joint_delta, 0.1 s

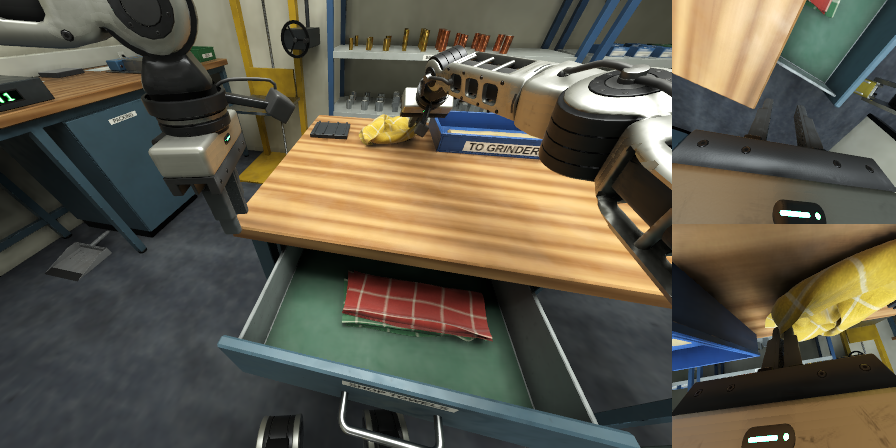R joints 100 15 -111 30 -88 48 27, 771 -257 892, 71 -8 -70, 12 99 0, 3. L joints 128 38 -108 114 120 -84 -19, 365 124 912, 0 0 -100, -100 -2 0, 31. Torso joints 237. Base. Head -3 43. Camera 123 -4 1115, 73 -4 -68, -5 -100 0

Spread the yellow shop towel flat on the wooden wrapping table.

R535521491558488521537497 B500500500 E501500
